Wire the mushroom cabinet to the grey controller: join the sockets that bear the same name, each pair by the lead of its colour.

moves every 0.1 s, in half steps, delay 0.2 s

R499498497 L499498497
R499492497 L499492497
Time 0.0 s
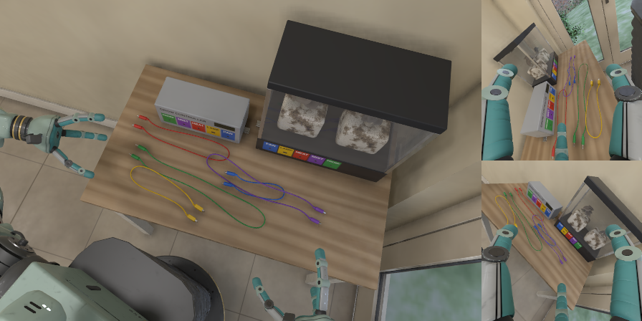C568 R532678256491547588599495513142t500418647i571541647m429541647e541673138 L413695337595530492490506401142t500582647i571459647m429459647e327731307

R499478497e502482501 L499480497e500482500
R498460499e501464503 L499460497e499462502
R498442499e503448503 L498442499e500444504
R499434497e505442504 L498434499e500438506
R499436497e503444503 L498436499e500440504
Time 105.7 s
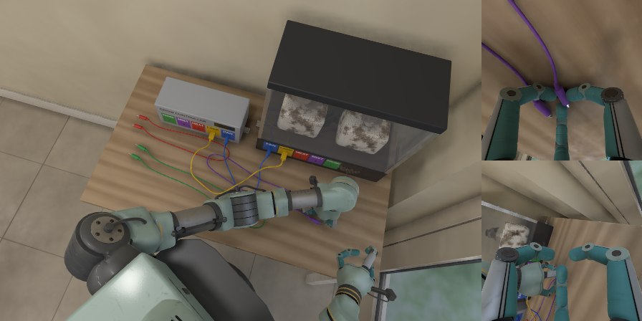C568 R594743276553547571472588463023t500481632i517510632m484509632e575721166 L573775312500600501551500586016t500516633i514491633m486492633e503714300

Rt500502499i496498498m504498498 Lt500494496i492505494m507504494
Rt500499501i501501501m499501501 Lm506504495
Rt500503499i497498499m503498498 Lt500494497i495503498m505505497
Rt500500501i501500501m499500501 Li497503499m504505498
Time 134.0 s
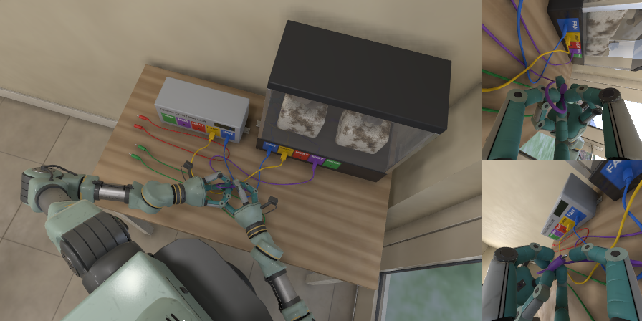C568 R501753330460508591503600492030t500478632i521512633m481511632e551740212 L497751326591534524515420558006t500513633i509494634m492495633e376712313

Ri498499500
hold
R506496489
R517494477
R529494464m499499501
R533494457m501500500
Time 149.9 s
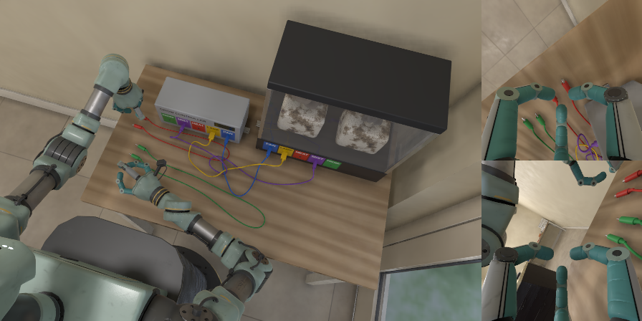C568 R412752342420508560507600495028t500478633i519511632m481511633e513739262 L414766398500600500536500593024t500520633i517490633m483490632e386714333

L502542494
L500524496
hold
hold
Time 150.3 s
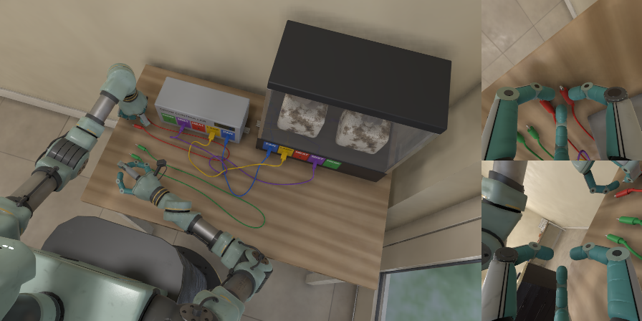C568 R412752342420508560507600495028t500478633i519511632m481511633e513739262 L415774397500600500534500594024t500520633i517490633m483490632e386715333

hold
hold
R512496496500502500500i499500500 Lt500494500i496503500m504503500
R523494496500506500500t500503499i496498498m504497498
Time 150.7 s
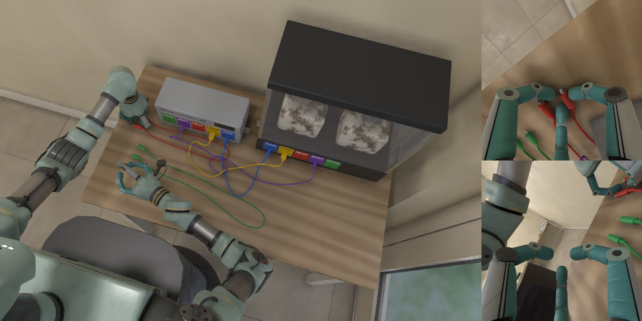C568 R412752342420508560507600495028t500478633i519511632m481511633e513739262 L415775397500600500534500594023t500520633i517490633m483490632e386715333

R541492494498510499500t500503500i497498500m503498500 Lt500495500i496503500
R552492494498512499500t500502499i498499499m503498499 Lt500501500i495502500m499500500
R565490492498516499500t500504498i494497497m506497497 Li495502500m499500500
R573490493498518499500t500499500i499499500m501500500 Li495503500
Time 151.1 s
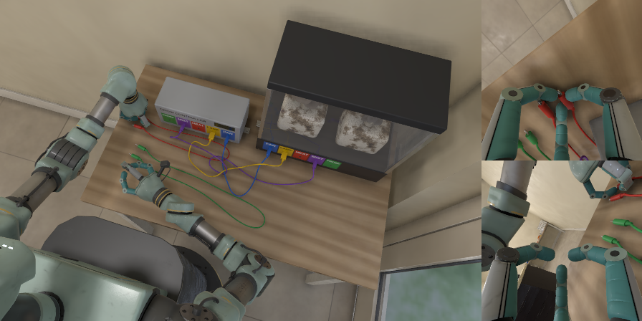C568 R418751341424509564507600493021t500481632i516509632m484509632e515739258 L415775397500600500534500594015t500516633i512493633m485491633e386715333

R583488490496520499500t500502499i496498498m504498498 Lt500498499i499501499m502501499
R591488491497522497500t500500501i501500501m500500501 L501494496t500496498i497502497m505503498
R593486490496522499500t500503499i496498498m504497498 L501478496t500495497i497502496m505503497
R595488491496524499500t500500501i503501502m497501502 L501456496m504503497
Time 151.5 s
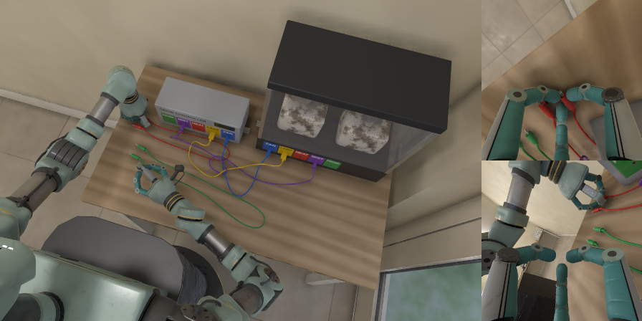C568 R430750341430511571507599491016t500482631i513508630m487508631e521739249 L415775397500600500534500594012t500516633i509494632m486492632e386715333

R595486491496524499500t500499501m497502502 L501422498t500496497i497503497m504503497
R595486491497524497500 L500396496t500495497i496504497m504504497
R593486490499522497500 L504374484498504499500i497505497
R591488491499522497500 L508370469498508499500t500494497i496506497m504505496e514488508
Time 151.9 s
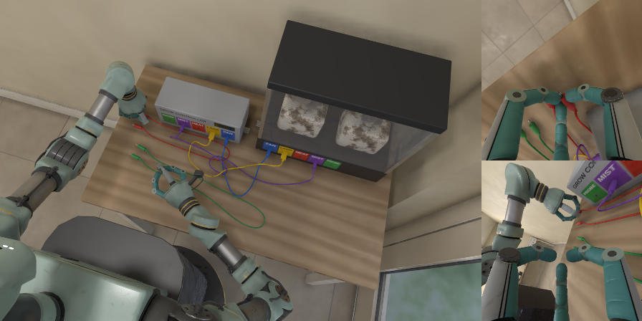C568 R448748340442514580507599488019t500482632i515508632m485509632e526738239 L415762397500600500534500594009t500515632i507494631m489492631e386714333

R585490491498520499500 L515394448500514500500t500493496i495506496m505506495e490498505
R576488492498520499500 L520428430502520501500t500492495i495507495m506506495e442500506
R570490494496518499500 L527460412502526501500e411494509
R573488493496520499500 L539486391500536500500t500492496i496507496m504507496e407490508
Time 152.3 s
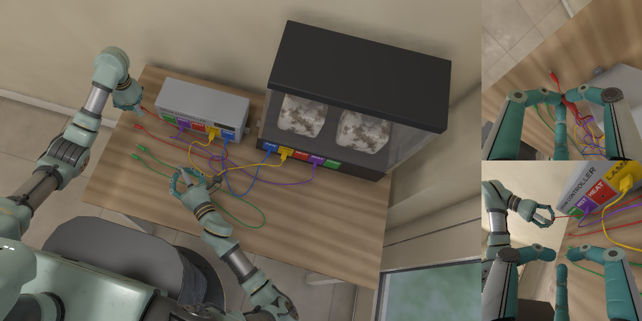C568 R463747339452515586506599486020t500482632i516508632m485509632e530737230 L418746390501600502541498591007t500515632i506494631m491492630e385714334

R577488493496520499500 L555504376498544499500e432492504
R563488485496520499500 L581518376497554497500e473496503
R542490479499520497500 L604522389499560497500e516496504
R511492481499518497500 L622524414499564497500e552490509
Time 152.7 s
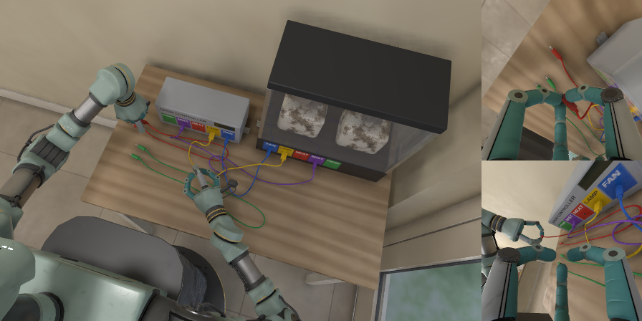C568 R475745337461518590505598483020t500482632i516508632m485509632e533735224 L428746371501600502563497578007t500515632i506494631m491493631e372713335

R490496488498514499500 L632522432501566498500t500493496i499507497m501507497e578486508
R468502501 L629522448501564496500i500506498m500506497e592492500
R455508513500504500500 L621518456501558496500i499507497m501507496
R454512525 L596514466501546496500t500492494i498508496m503507495
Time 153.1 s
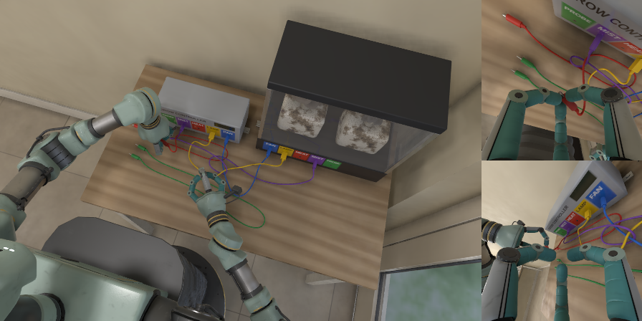C568 R474745336468519593504598481020t500482632i516508632m485509632e527738219 L447750361503600502584497554007t500515632i506494631m491493631e382711336

R466514532 L572508474501534498500t500494496i501506498m501505497
R482510525 L539504482501520498500
Li501506499m500505498
Lt500492496
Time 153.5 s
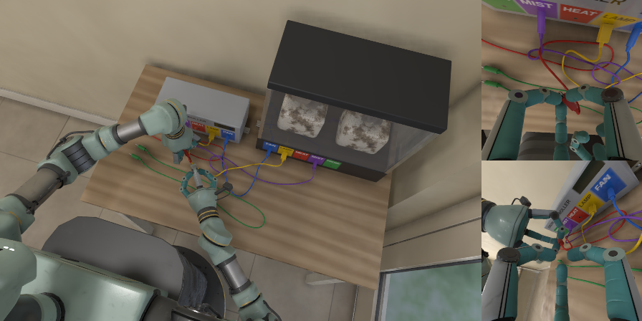C568 R468748341469519593504598482020t500482632i516508632m485509632e520742224 L461752356504600502595496532008t500515632i507495631m490493631e394712334

hold
hold
hold
L498498499
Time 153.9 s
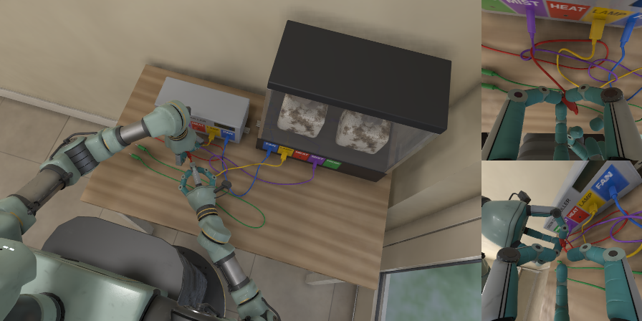C568 R468748341469519593504598482020t500482632i516508632m485509632e520742224 L461752356505600502595495532009t500515632i508495632m489493631e394712333

R496498499 L497498501
hold
R496498499
hold
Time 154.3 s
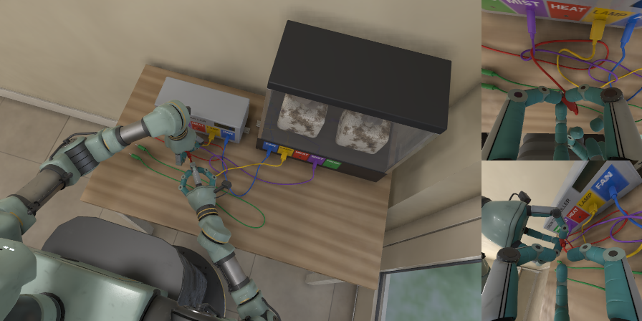C568 R468748341469519593504598482020t500482632i516508632m485509632e520742224 L461753356505600502595495532009t500515632i508495632m489493631e394712333

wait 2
R496500505494494498500
R492502514491488496500 Lt500493495i499505497m501506497
R488506526485482494500
R485510533483480494500
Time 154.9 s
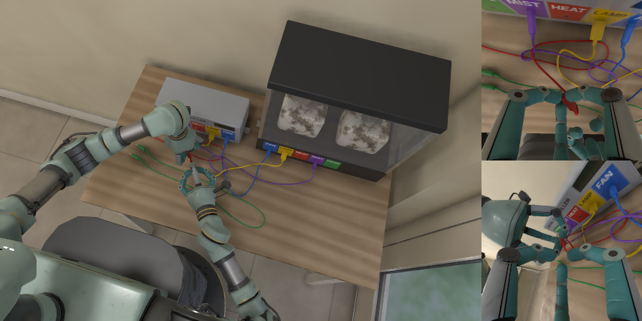C568 R468748342466521592505598480020t500482632i516508632m485509632e522741227 L461752356505600502595495532009t500515632i508495632m489493631e394712333

R487510536487484495500
R489508534
R491506531
R493504525
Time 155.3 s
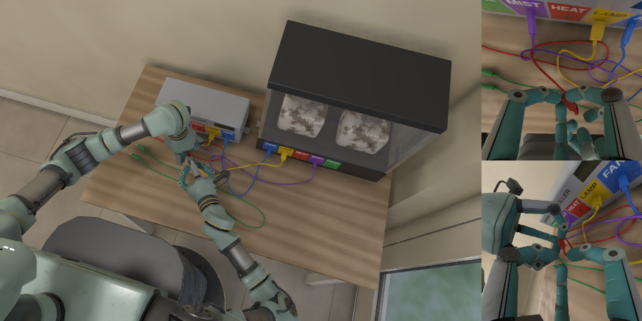C568 R466750347459528587510596473020t500482632i516508632m485509632e530736239 L461753356505600502595495532009t500515632i508495632m489493631e394712333

R496502518
hold
hold
hold
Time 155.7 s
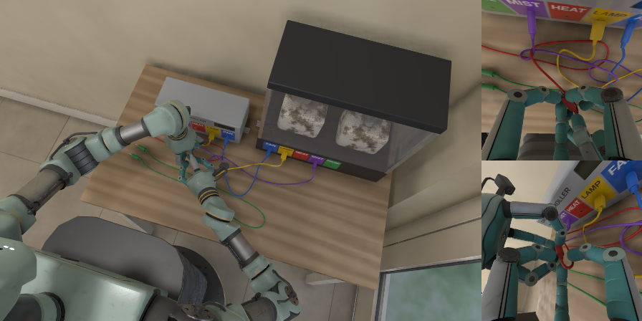C568 R465751351459529586510596473020t500482632i516508632m485509632e529736242 L461753356505600502595495532009t500515632i508495632m489493631e394712333

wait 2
R498496499t500505500i496498500m504497500
R498494499
Rt500505500i496498500m504497500
Rt500504500i496498500m504498500
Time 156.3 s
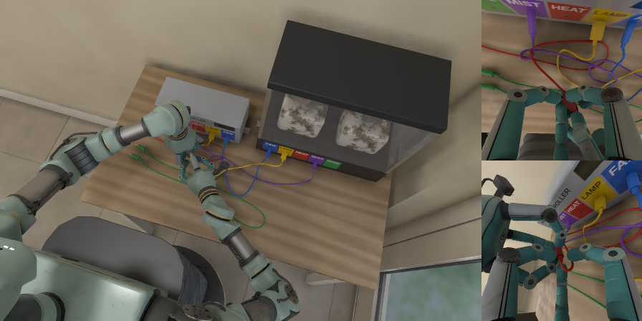C568 R465751351459529586510596473014t500485632i513507632m487507633e529736243 L461753356505600502595495532009t500515632i508495632m489493631e394712333

Rt500504500i496498500m504498500
Rt500504501i496498501m505498500
Rt500504501i496498501m505497500
Rt500499500i499500500m505497500
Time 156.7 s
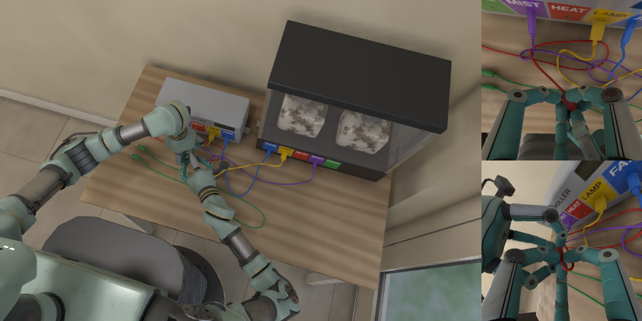C568 R465751351459529586510596473005t500490632i509505632m491506633e530736243 L461753356505600502595495532009t500515632i508494632m489493631e394712333

Rt500502498i498499498m502498498 Lt500492495i497506497m501507497
Rt500508494i490495492m509494492 Lt500491494i496507496m503507496
Rt500513491i483491486m515491486 Li496508495m504508495
Rt500516488i480489481m519489481 Lt500493496i499506498m501505498
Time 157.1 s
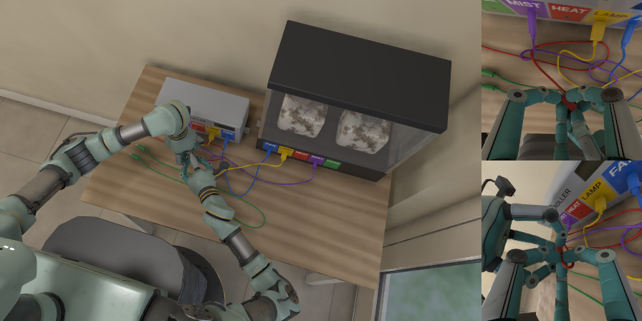C568 R465751351459529586510596473003t500490633i509505633m492505633e530736243 L461753356505600501595495532009t500515632i507494632m489493631e394712333

Ri480489482m519489482 Lt500492495i498506497m502506497
Li497507495m503507496
Lt500490493i496508494m504507495
Lt500491494
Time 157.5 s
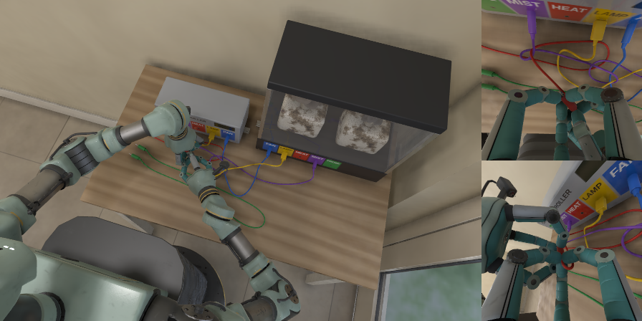C568 R465751351459528586510596473002t500491632i508504633m493505633e530736243 L461753356505600501595495532009t500515632i507494632m489494631e394712333

hold
Lt500495497i498504498m502504498
Lt500500501i501500500m500500501
Lt500502500i502499500m499499500
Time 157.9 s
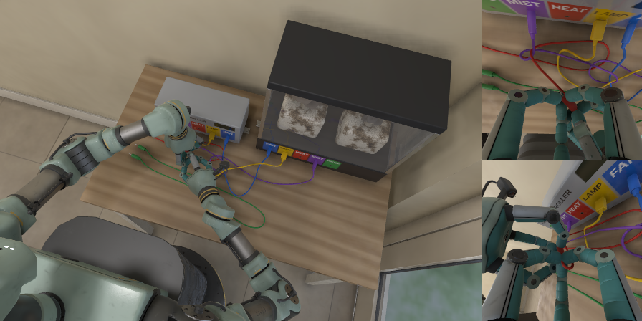C568 R465751351459528587510596473002t500491632i508505633m493505633e530736242 L461753356505600501595495532008t500515632i507494632m489493631e394712333

Lt500503500i503499500m497499500
Rt500512492i484491487m515491487 Lt500504499i504498500m496498499
Rt500511493i485492488m514491488 L496498499t500506500i509495501m493497500
Lt500504500i509496501
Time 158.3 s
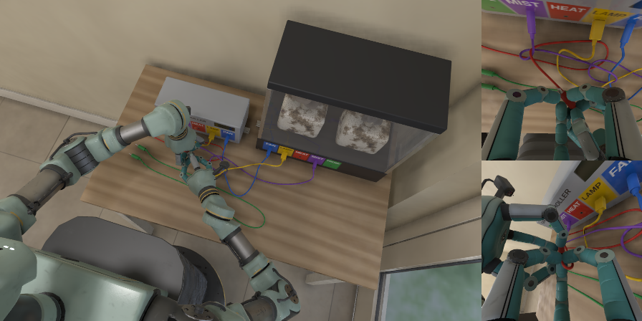C568 R465751351459529586510596473001t500492633i508505633m493505633e529736243 L461752356505600502595495532015t500518633i510493632m487492632e394712333

Rt500511492i485491487 Lt500502500m496498501
hold
hold
hold
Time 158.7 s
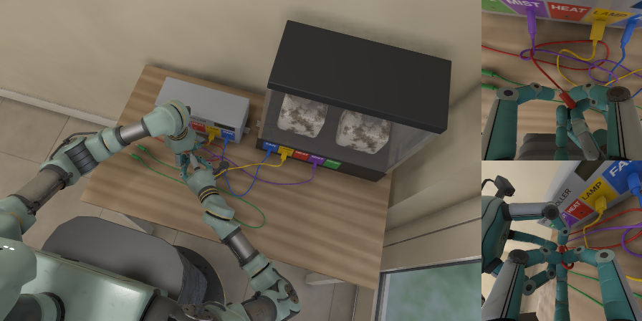C568 R465751351459529586510596473001t500492633i508505633m493505633e530736243 L461753356505600502595495532028t500522632i518489633m481489632e394712333

hold
L496488500
L494470504
L492454510
L491446512
L492454510
L494470504
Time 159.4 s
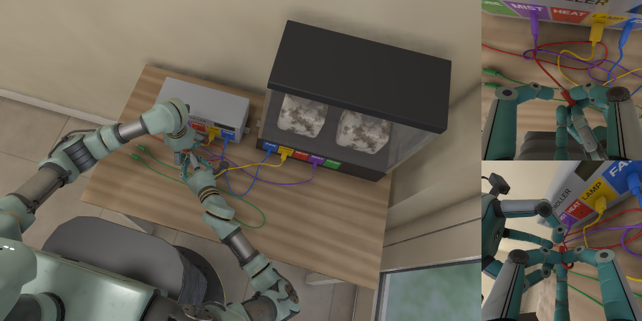C568 R465751351459529586510596473001t500492633i508505633m493505633e530736243 L460747358505600502595495532028t500522632i518489633m481489632e393708336

hold
hold
hold
hold
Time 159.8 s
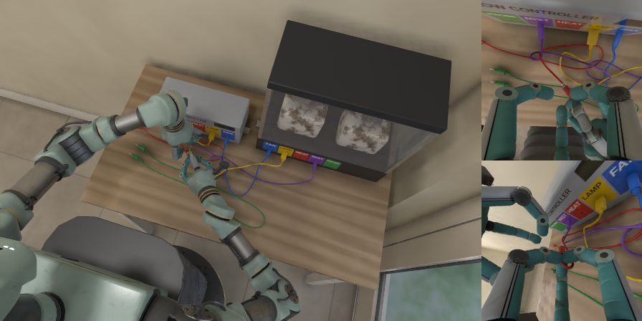C568 R465751351459529586510596473001t500492633i508505633m493504633e530736243 L460744358505600502595495532028t500522632i518489633m481489632e393705338

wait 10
Re517486517
Re531474526
Re540464536
Re539460538
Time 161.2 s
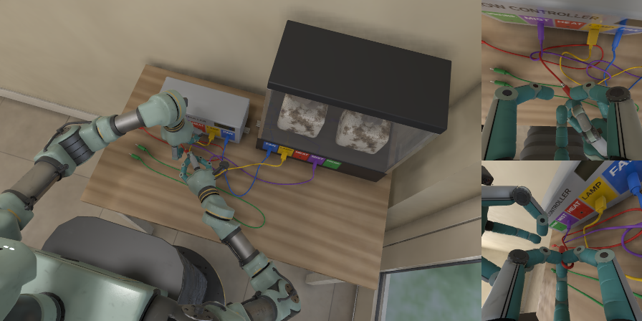C568 R465751351459529586510596473001t500492633i508504633m493504633e531734244 L460744358505600502595495532028t500522632i518489633m481489632e393705338

Re538460540
Re536458541
R498498499500502500500e529462541 L496494499t500499500
R496498505502510501500e505486527 L492478499t500497499i496502498m503502498
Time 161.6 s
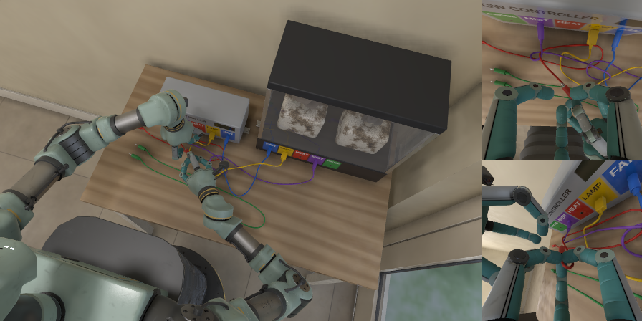C568 R465751351459529586510596473001t500492633i508504633m493504633e538728250 L460744358505600501595495532028t500522632i518489633m481489632e393705338

R495500513503522499500 L483466500500494500500t500498500i499501500m502501500
R490504526505540498500 L450476507500480500500t500497499i496502498m504502498e458486514
R488506538508556496500 L414498513499462502500t500495498i493504496m507504497e426500510
R485508550511574498500i484491486m515491486 L380522519497448501500t500500501i501500501m499500501e395514501
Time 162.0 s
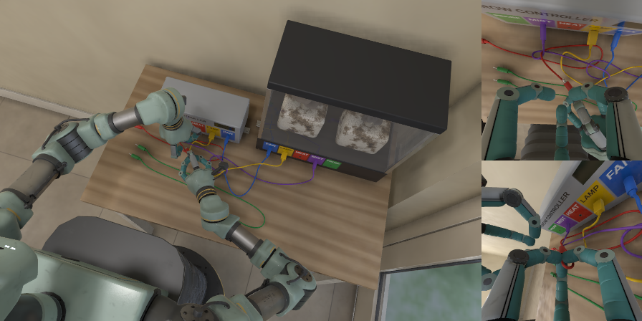C568 R465751354468528591508596474001t500492633i508504633m493504633e535729253 L458740359505600502594495535022t500520632i516490632m483490632e390702340

R486510559511586498500t500513490i482490484m517490485 L363534523497440503500e382518494
R489514558511586498500t500514488i480489482m519489482 L356538525497436503500e379516487
R491520552510578497500t500515488i480489481 L356540525497434503500e382516479
R497530542505554498500 L356538525497434503500i501499500e384514473
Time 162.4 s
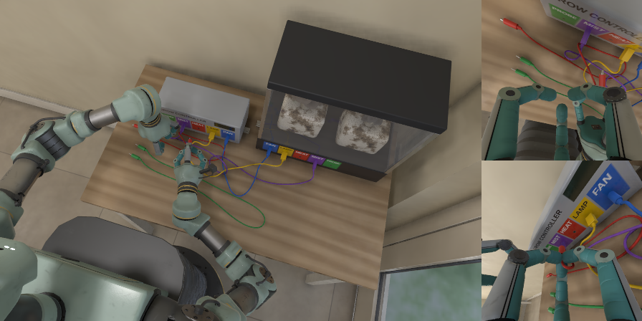C568 R464753364515521597497598479001t500492633i508504633m493504633e506744253 L434746363502600502575497566023t500519633i517491633m483491632e372705340

R500540534503534499500 L362538527497436503500
R507544526t500513490i481489484m518490484 L378542546497440503500
R507540522t500511492i485491487m515491488 L402544568499448504500
R506526513 L447544591499464502500
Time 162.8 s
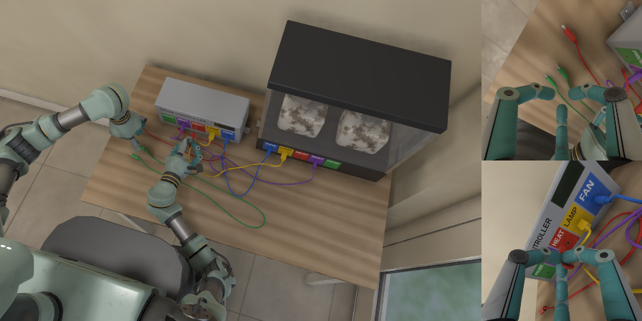C568 R465760370534519592494598482001t500492633i508504634m493504633e487747258 L412753369501600500547500588023t500520633i517490633m483491632e353707335

Ri484491487 L485538601499480502500
R502502501 L512528588
L520518567
L514508537
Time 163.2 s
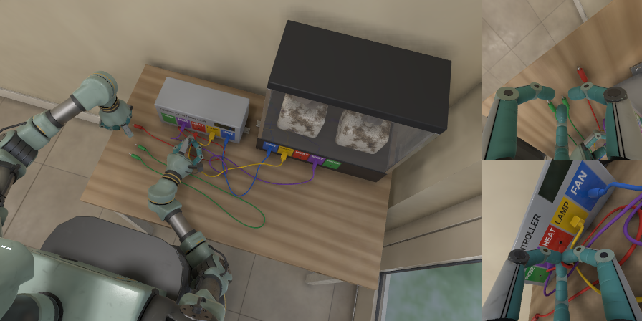C568 R465763372534519592494598482001t500492633i508504634m493504633e486746260 L408760384500600499535501594024t500520633i517490633m483491632e357708336

hold
hold
hold
hold
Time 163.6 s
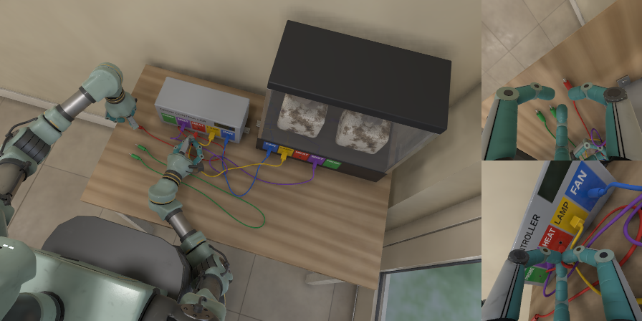C568 R465763372534519592494598482001t500492633i508504634m493504633e486746260 L409761389500600499535501594024t500520633i517490633m483491632e362708337

hold
hold
L503496497
R503496497 L506496496
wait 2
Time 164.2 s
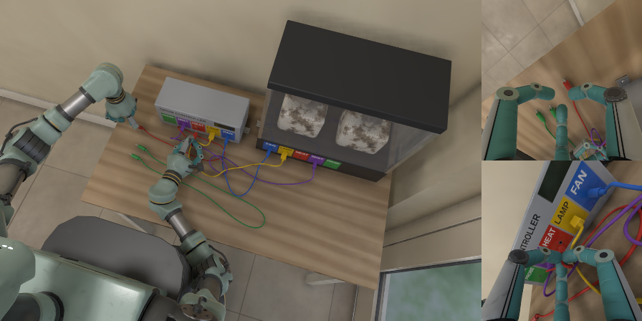C568 R465763372534519592494598482001t500492633i508504634m493504633e486746260 L409761389500600499535501594024t500520633i517490633m483491632e362708337

hold
hold
hold
hold
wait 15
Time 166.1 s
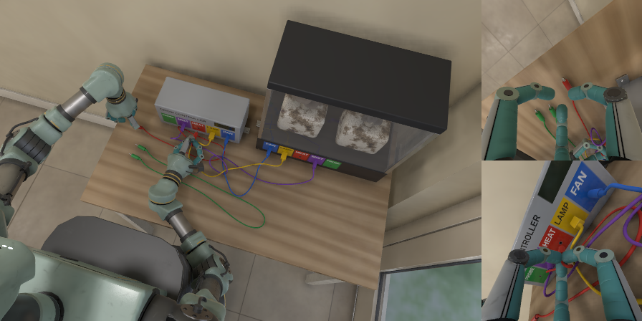C568 R465762372534519592494598482001t500492634i508504634m493504633e486746260 L410761389500600499535501594024t500520633i517490633m483491632e362708337

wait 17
R504498508502500501500
R507498515
R507498520
R507498515
R506502513
R507504511
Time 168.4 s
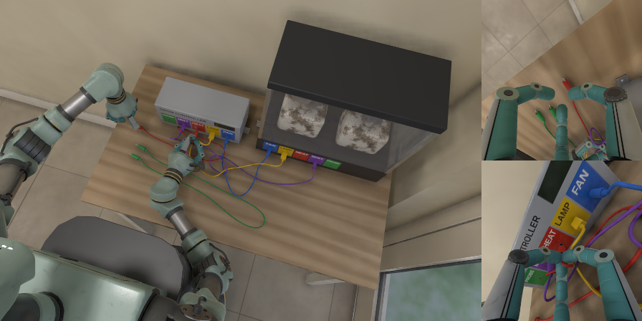C568 R466763374534519592494598482001t500492634i508504634m493504633e486745262 L410761389500600499535501594024t500520633i517490633m483491632e362708337

R507508511
R507510511t500513490i482490485m516490485
R505508510t500514488i481489482m518489483
Rt500516487i479488480m520488481
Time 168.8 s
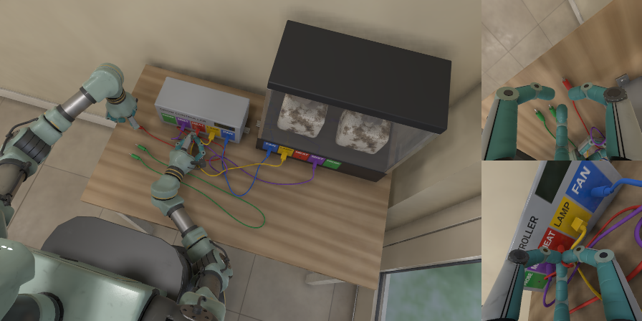C568 R467764376534518592494598483001t500492633i508504634m493504633e486745263 L410761388500600499535500594024t500520633i517490633m483491632e362708337

R504502506500500500500
L503496499
hold
hold
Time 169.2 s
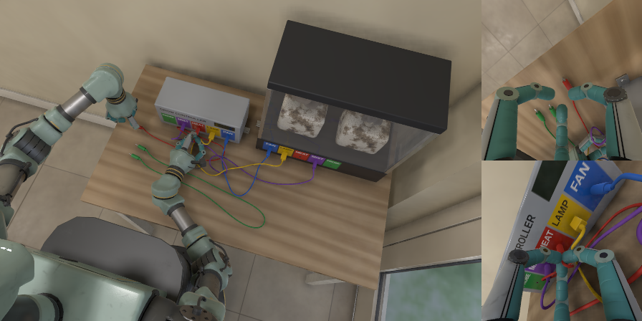C568 R467764376534518592494598483001t500492633i508505634m493505633e486744264 L410761388500600499535500594024t500520633i517490633m483491632e362708337

R507500509
R509500516 L501498498
R511500521
R512498524
R514492525
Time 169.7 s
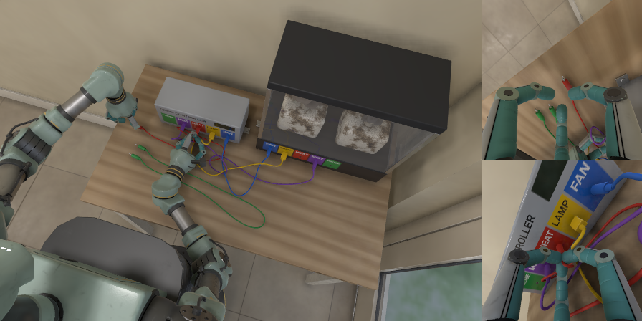C568 R467765377534518592494598483001t500492633i508505634m493505633e486744265 L410761388500600500535500594024t500520633i517490633m483491632e363708337

R512490524
R512488524
hold
hold
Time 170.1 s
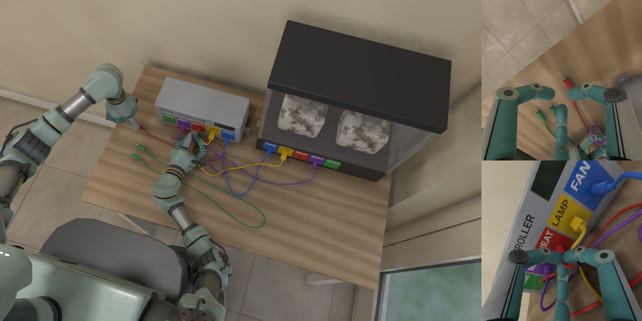C568 R467765377533519592494598482002t500493632i508506633m493506633e486744265 L410761388500600500535500594024t500520633i517490633m483491632e363708337

hold
Rt500514490i479486481
hold
hold
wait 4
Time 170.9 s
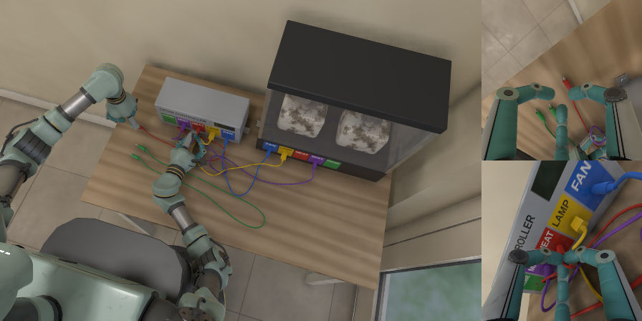C568 R467764377533519592494598482002t500493631i508506633m493507633e486744265 L410761388500600500535500594024t500520633i517490633m483491632e363708337

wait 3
R510492514
R506494507
R503498499
R501500492
hold
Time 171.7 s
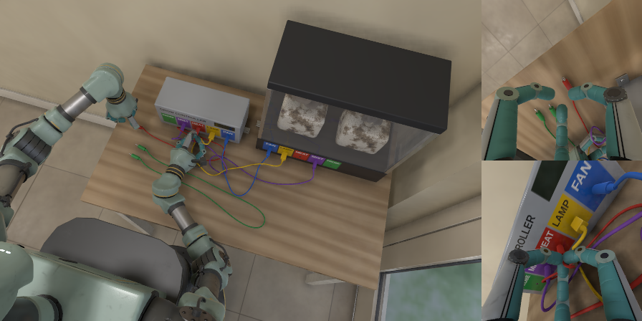C568 R467764377533519592494598482002t500493631i508506634m493506633e486744265 L410761389500600499535501594024t500520633i517490633m483491632e363708337

hold
hold
hold
Rt500513490i481489483m517489484
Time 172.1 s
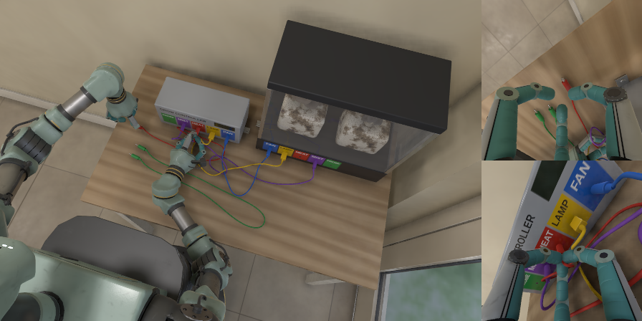C568 R467765377534518592494598483001t500492633i508505634m493505634e486744264 L410761389500600499535501594024t500520633i517490633m483491632e362708337

Rt500511492i484491486m515491487
R501498496
Rt500508493i487493488m512492489
Rt500498497i497499494m501498494
Rt500488499i508505498m490505498
Rt500486501i512507500m487507500
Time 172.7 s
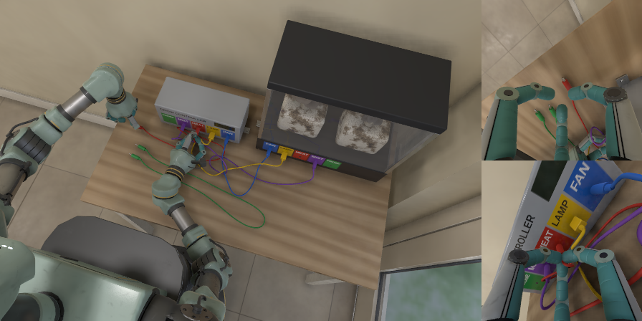C568 R467765377534518592494598483002t500491632i508504633m493504633e486744264 L410761389500600499535501594024t500520633i517490633m483491632e362708337

Rt500488502i513507502m487508501
Rt500495500i507504501m493504501
hold
hold
